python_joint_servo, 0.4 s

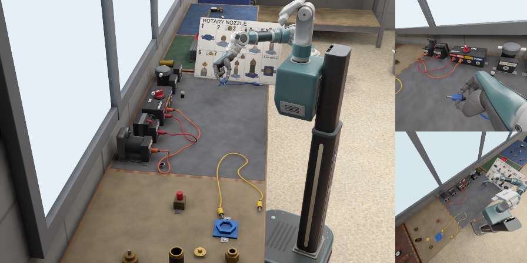R joints 87 68 -83 121 114 -51 34, 419 -66 143, -43 54 -72, 86 49 -15, 3, tips 13 34 123, 16 59 124, 6 45 62, -10 43 56, -21 41 51. Torso joints 617. Base. Camera -441 1847 1128, 39 -76 -52, -89 -46 0
arm.servo_j([1.525, 1.184, -1.444, 2.111, 1.985, -0.890, 0.601])
arm.gripper.move(0.003)
arm.move_thumb(0.013, 0.034, 0.123)
arm.move_index(0.016, 0.059, 0.124)
arm.move_middle(0.006, 0.045, 0.062)
arm.move_ring(-0.010, 0.043, 0.056)
arm.move_little(-0.021, 0.041, 0.051)
torso.move(0.617)
base.move(0.000, 0.000, 0.000)

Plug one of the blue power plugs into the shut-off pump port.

arm.servo_j([1.641, 1.044, -1.530, 2.329, 1.288, -0.884, 1.701])
arm.gripper.move(0.000)
arm.move_thumb(0.020, 0.058, 0.115)
arm.move_index(0.020, 0.037, 0.115)
arm.move_ring(-0.010, 0.043, 0.055)
arm.move_little(-0.021, 0.042, 0.051)
torso.move(0.615)
